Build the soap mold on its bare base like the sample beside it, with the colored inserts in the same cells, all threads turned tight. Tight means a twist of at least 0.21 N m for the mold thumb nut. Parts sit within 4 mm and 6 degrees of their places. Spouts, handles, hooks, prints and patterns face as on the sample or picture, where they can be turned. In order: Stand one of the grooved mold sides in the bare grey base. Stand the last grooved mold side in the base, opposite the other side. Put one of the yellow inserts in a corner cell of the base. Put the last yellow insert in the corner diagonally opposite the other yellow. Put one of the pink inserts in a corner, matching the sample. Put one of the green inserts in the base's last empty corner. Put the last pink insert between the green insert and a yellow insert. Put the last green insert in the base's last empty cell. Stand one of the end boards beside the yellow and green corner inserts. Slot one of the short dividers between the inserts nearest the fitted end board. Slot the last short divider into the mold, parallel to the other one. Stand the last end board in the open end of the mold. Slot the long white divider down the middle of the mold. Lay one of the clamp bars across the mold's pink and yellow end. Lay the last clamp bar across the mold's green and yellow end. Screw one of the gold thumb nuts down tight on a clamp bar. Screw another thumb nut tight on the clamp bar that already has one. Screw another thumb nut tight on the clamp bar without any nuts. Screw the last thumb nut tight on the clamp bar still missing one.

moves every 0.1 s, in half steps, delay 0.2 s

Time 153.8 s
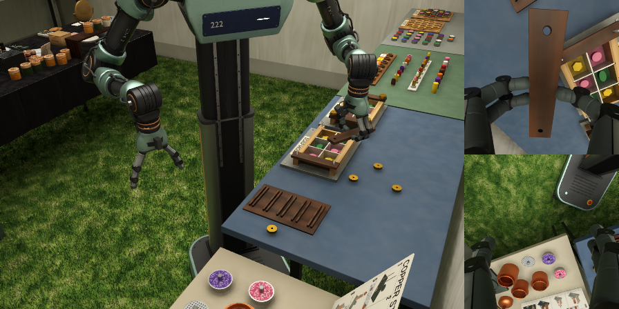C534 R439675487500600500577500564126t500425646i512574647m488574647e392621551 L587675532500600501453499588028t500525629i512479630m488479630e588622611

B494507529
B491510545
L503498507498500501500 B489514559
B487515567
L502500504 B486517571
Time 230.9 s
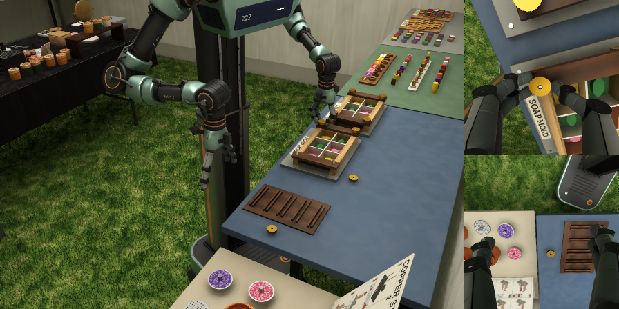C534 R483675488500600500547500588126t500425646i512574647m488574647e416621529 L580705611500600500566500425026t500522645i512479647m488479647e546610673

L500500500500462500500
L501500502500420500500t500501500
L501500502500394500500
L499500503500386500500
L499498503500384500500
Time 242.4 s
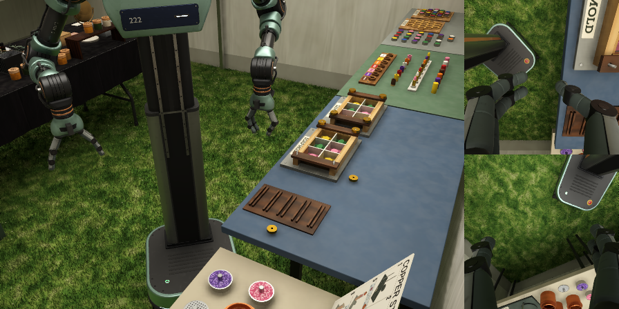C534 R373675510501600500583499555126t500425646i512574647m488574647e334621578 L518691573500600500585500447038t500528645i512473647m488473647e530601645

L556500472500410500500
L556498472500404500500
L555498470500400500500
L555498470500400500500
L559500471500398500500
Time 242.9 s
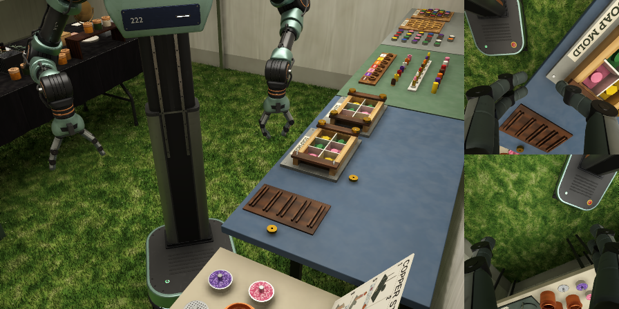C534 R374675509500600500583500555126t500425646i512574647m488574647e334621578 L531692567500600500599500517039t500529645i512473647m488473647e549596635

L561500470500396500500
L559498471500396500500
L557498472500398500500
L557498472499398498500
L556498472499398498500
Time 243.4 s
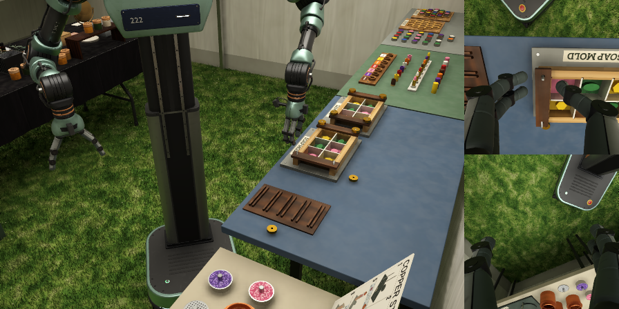C534 R374675509500600500583500555126t500425646i512574647m488574647e334621578 L547692559500600500545500589039t500529646i512473647m488473647e563587622

L556498472500400500500
L557500472500398500500
L559500471500398500500
L559500471499396498500
L557498472499396498500
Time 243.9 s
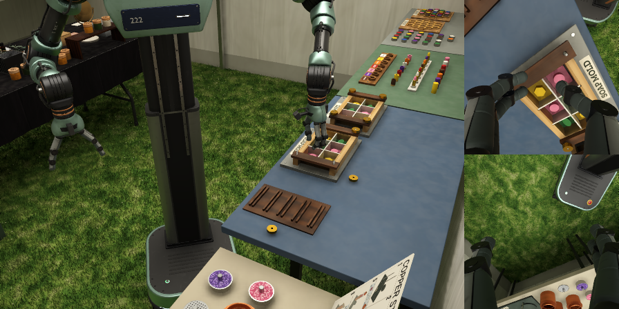C534 R374675509500600500583500555126t500425646i512574647m488574647e334621578 L563692551500600500456500590039t500529646i512473647m488473647e568585615

L556498472500398500500
L557498472500398500500
L557500472499398498500
L557502472499400498500
L557510472499400498500
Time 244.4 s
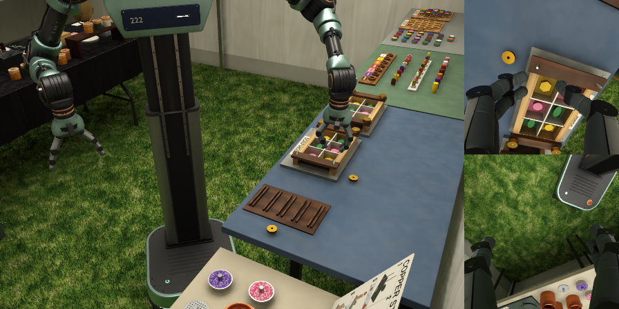C534 R374675509500600500583500555126t500425646i512574647m488574647e334621578 L579692544499600500401499517039t500529646i512473647m488473647e566592611

L556532472499402498500
L551556476499412498500
L534572483500436500500
L520574490499462498500
L507556495501484497500
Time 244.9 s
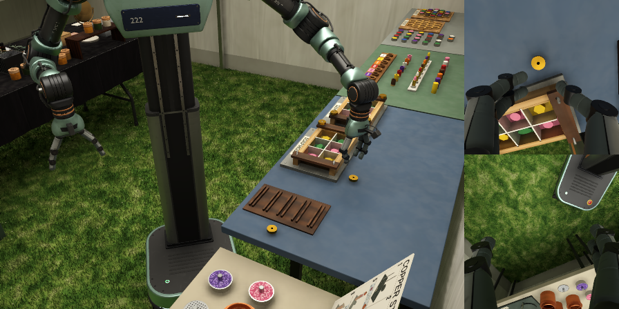C534 R374675509500600500583500555126t500425646i512574647m488574647e334621578 L594703536499600500425499434039t500529645i512473647m488473647e557611598

L500532500
L499512503
hold
hold
L498498501
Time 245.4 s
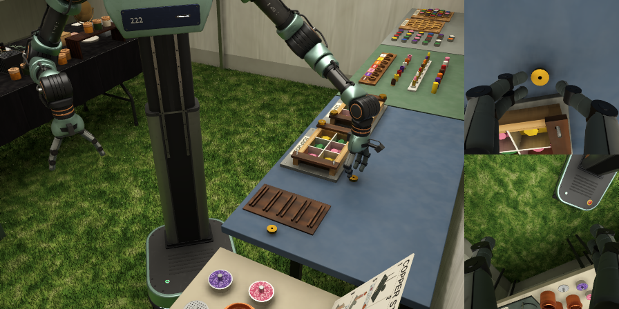C534 R374675509500600500583500555126t500425646i512574647m488574647e334621578 L595711536500600501430500428039t500529646i512473647m488473647e553616592

L498498501
hold
hold
L499496503
hold
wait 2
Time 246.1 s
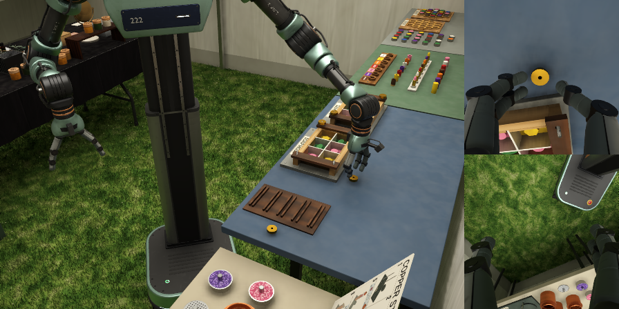C534 R374675509500600500583500555126t500425646i512574647m488574647e334621578 L595711536500600501430500429039t500529646i512473647m488473647e553616593

L499512503
L499526503
L498532501
L501528502t500496500i500504500m500504500
L498522501t500489500i500511500m500511500
L499512503t500492498i500506499m500506499
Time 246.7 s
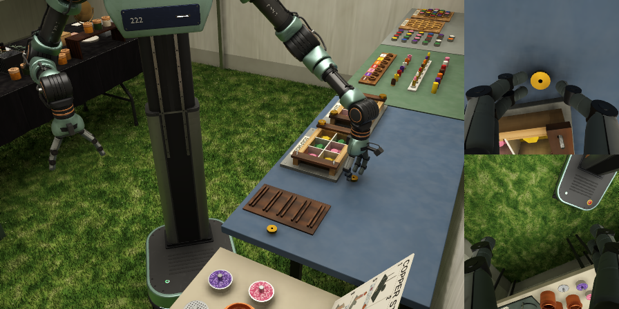C534 R374675509500600500583500555126t500425646i512574647m488574647e334621578 L595716536500600501430500429039t500529646i512473647m488473647e551619588

Lt500498500i500503500m500502500
L499500503t500498499i500502499m500502499
Lt500486496i500511497m500511497
Lt500475489i500520493m500520493
Lt500470485i500524490m500524490
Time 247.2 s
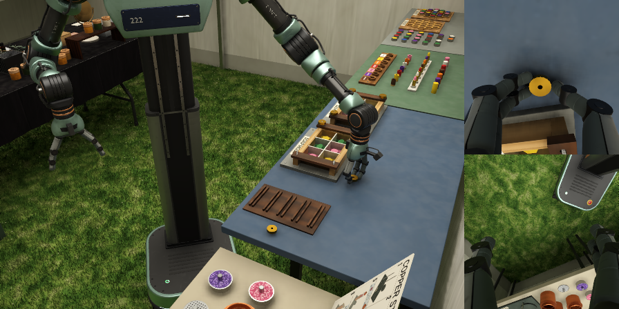C534 R374675509500600500583500555126t500425646i512574647m488574647e334621578 L595719536500600501430500429025t500521645i512480646m488480646e550620587

Lt500472486i500522491m500522491
Lt500474487
Lt500475488i500521492m500520492
Lt500476489i500520492m500519493
Lt500479490i500518493m500517493
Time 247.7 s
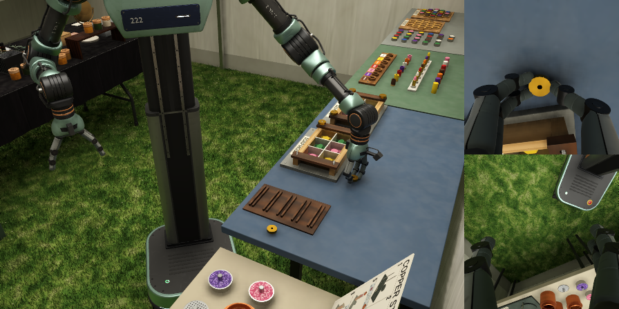C534 R374675509500600500583500555126t500425646i512574647m488574647e334621578 L595719536500600501430500429019t500518644i512481646m488482646e550620587

Lt500484494i500514495m500512496
L498496501t500485494
L500488500
L499474503500498500500i500513496
L493446505500492500500
L486418508497484499500
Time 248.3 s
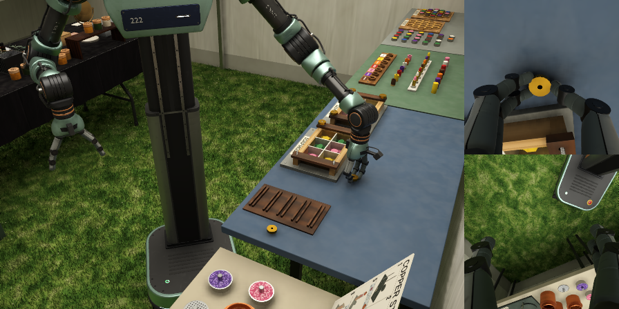C534 R374675509500600500583500555126t500425646i512574647m488574647e334621578 L595717536500600501430500428020t500519645i512481646m488482646e551619589

L469404513497464499500t500483493i500514495m500513495
L449404519500446500500t500480491i500517493m500516494
L437422520501436502500t500478490i500519492m500517493
L432444520501432502500i500518493
L448470515499446503500
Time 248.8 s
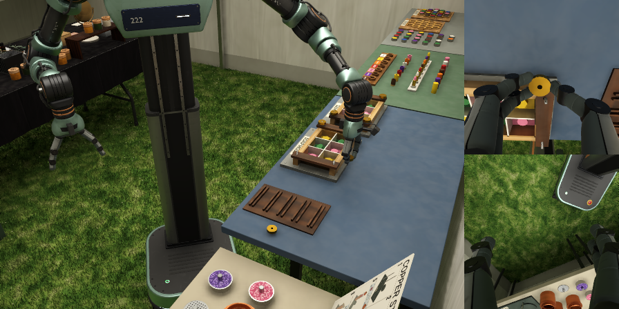C534 R374675510500600500583500555126t500425646i512574647m488574647e334621578 L587697538501600500454501411020t500519645i512481646m488482646e559607604

L469486509499466503500
L486496504501484502500
L496498502
hold
hold
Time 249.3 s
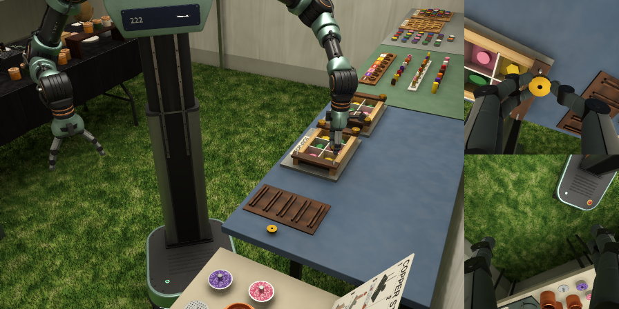C534 R374675509500600500583500555126t500425646i512574647m488574647e334621578 L578692541500600500487500401020t500519645i512482646m488482646e564596610

L501508502500484500500
L500520500500470500500
L500528500500476500500
L501532502
L499532503
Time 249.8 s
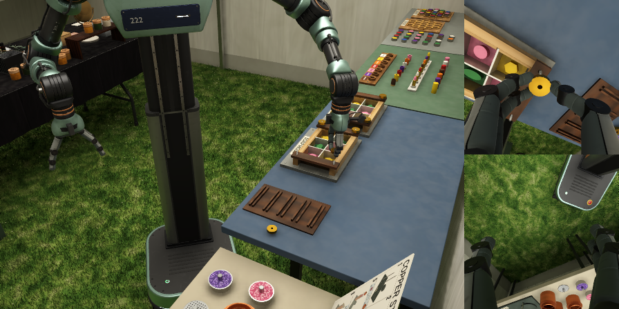C534 R374675509500600500583500555126t500425646i512574647m488574647e334621578 L578695541500600500500500400020t500519645i512482646m488482646e563599610

L498528501
L498520501t500484493i500514495m500512496
L498516501t500485494i500513495m500511496
L499512503
L499510503m500512496
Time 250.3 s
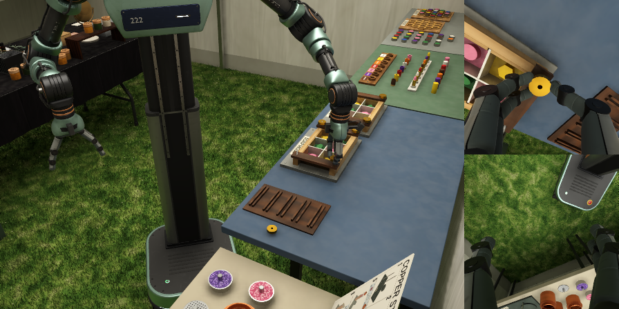C534 R374675509500600500583500555126t500425646i512574647m488574647e334621578 L578702541500600500501500400020t500519645i512482646m488482646e557608609

L498504501
hold
hold
L498500501499546498500
L498500501500594500500t500486495i500511496m500510497
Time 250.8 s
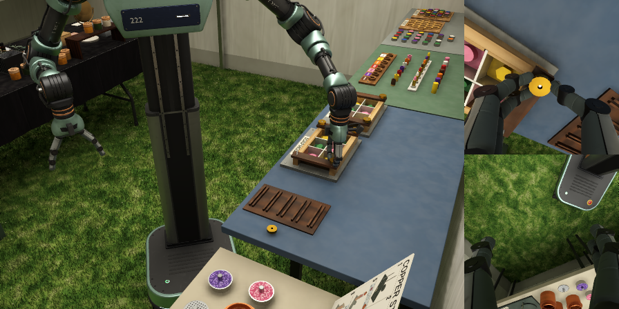C534 R374675509500600500583500555126t500425646i512574647m488574647e334621578 L578704541500600501501501400020t500519645i512482646m488482646e555610608

L497500503500616500500i500512496
L499500503500616500500t500487495
L499500503500618500500i500511496
L499500503500616500500t500485494i500513496m500511496
L499500503500620500500t500483493i500514495m500513496
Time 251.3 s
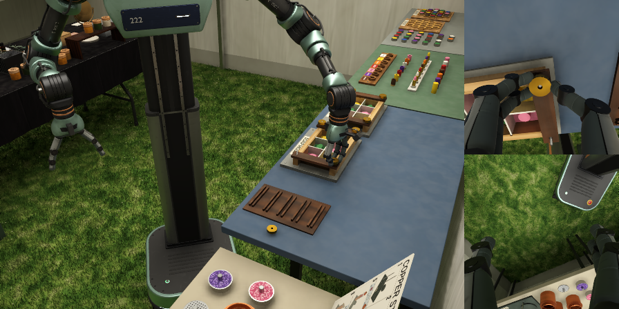C534 R374675509500600500583500555126t500425646i512574647m488574647e334621578 L578704541500600500420501441020t500519645i512481646m488482646e555610608

L499500503500618500500
L499500503500620500500
L501500502501618502500m500512496
L501500502501616502500
L501500502500616500500
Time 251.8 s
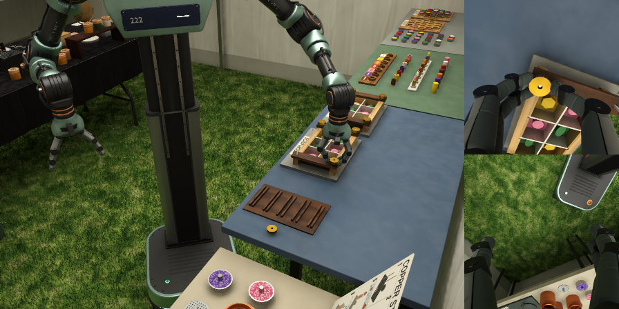C534 R374675509500600500583500555126t500425646i512574647m488574647e334621578 L578704542500600500410500543020t500519645i512481646m488482646e555610609

L501500502500616500500
L500500500500618500500
L500500500500616500500t500484494m500511496
L500500500500618500500
L500500500501616502500
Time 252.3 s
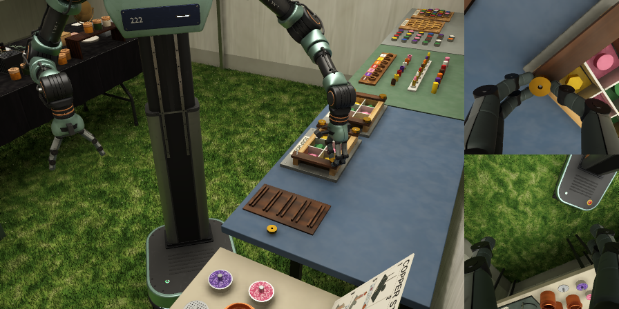C534 R374675509500600500583500555126t500425646i512574647m488574647e334621578 L578704542500600500493500600020t500519645i512481646m488482646e555609609

L500500500501618502500
L500500500500620500500
L500500500500616500500
L498500501500618500500
L498500501500616500500
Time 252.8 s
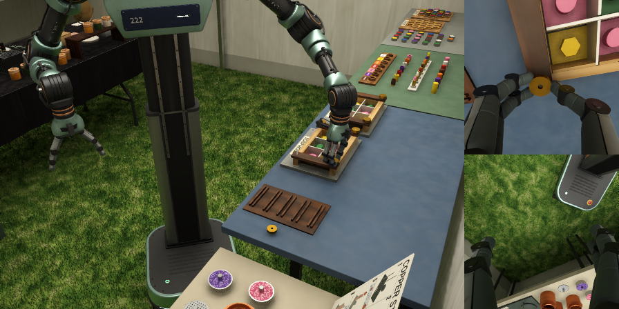C534 R374675509500600500583500555126t500425646i512574647m488574647e334621578 L579704542500600500578500563020t500519645i512481646m488483646e555609609

L498500501500618500500
L498500501500618500500
L498500501500618500500t500486495i500511497m500509497
L498500501499618498500t500494498i500505499m500504499
L498500501499614498500t500501500i500499500m500499500
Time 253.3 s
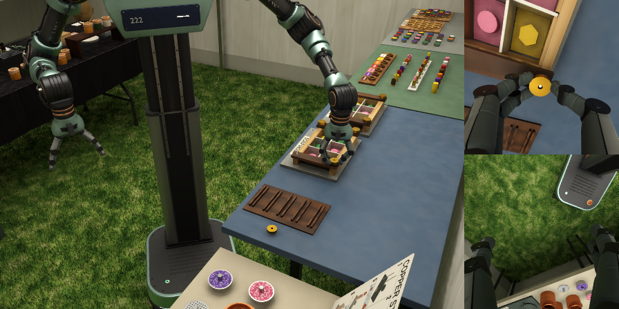C534 R374675509500600500583500555126t500425646i512574647m488574647e334621578 L579704541499600500593501463020t500519645i512481646m488483646e555610608

L498500501500584500500t500502500i500498500m500498500
L500500500500538500500t500503500i500497500m500497500
Lm500497500
Lt500502500i500498500
L498498501i500499500
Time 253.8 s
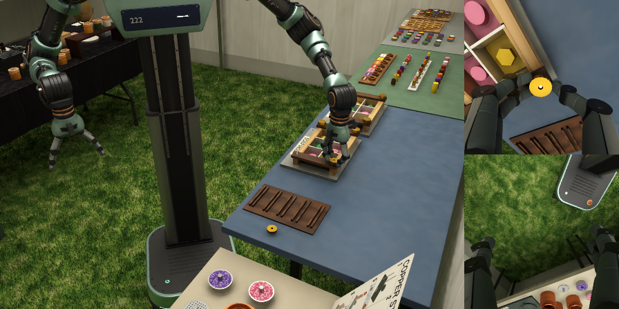C534 R374675509500600500583500555126t500425646i512574647m488574647e334621578 L579705541500600500548500412026t500522645i512478646m488480646e555610608

L498498501500466500500t500501500i500499500m500498500
L499498503500420500500t500501500i500499500m500498500
L501498502500392500500t500501500
L501498502500384500500i500499500m500498500
L499498503500384500500t500501500
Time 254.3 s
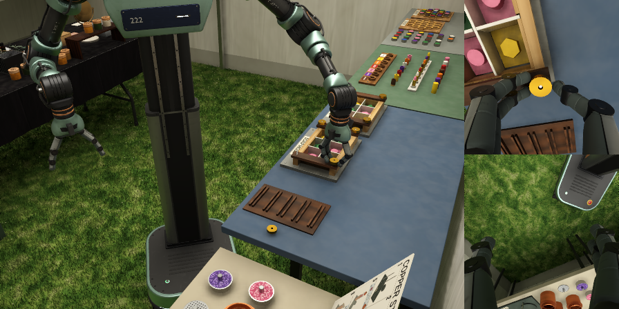C534 R374675509500600500583500555126t500425646i512574647m488574647e334621578 L579705541500600500577500436030t500524645i512477646m488477646e555610608

L499498503500384500500
L499498503500384500500
L499498503500382500500
L497498503500382500500
L497498503500384500500
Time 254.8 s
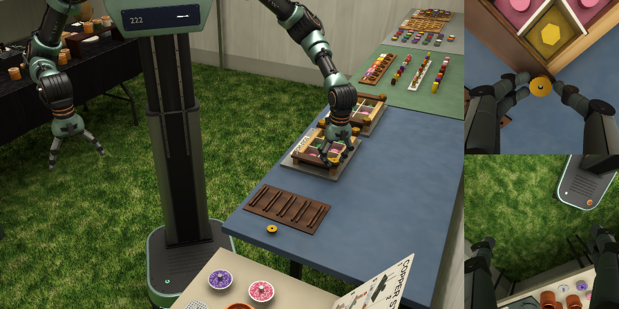C534 R374675509500600500583500555126t500425646i512574647m488574647e334621578 L579705542500600500594500534032t500525645i512476646m488476646e555610608

L497498503500384500500
L499498503500382500500
L498498501500382500500
L496498502500382500500
L496498502500382500500
